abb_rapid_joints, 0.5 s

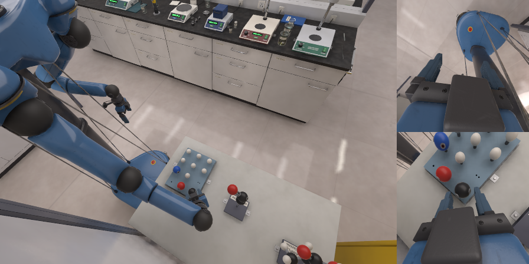R joints 28 32 49 28 -110 -134, 505 -335 76, -20 61 -77, 95 32 0, 53. L joints -1 -60 135 0 -75 1, 81 215 63, 0 0 -100, 0 -100 0, 94. Torso joints 804. Base. Camera 576 -557 1002, -3 54 -84, 100 -5 -6
T_ROB_R: MoveAbsJ [28.5,32.4,49.0,28.0,-110.4,-133.9], vmax, fine, tool0;
T_ROB_R: g_MoveTo 52.6;
T_ROB_L: MoveAbsJ [-0.7,-60.2,135.0,0.0,-74.6,0.8], vmax, fine, tool0;
T_ROB_L: g_MoveTo 94.0;
Set_torso [803.9];
Set_base [0.0,0.0,0.0];

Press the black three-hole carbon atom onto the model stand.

T_ROB_R: MoveAbsJ [27.2,30.6,47.7,28.3,-107.0,-133.9], vmax, fine, tool0;
T_ROB_R: g_MoveTo 12.6;
T_ROB_L: MoveAbsJ [-0.5,-60.2,135.0,0.0,-74.6,0.6], vmax, fine, tool0;
Set_base [-0.1,0.0,0.0];
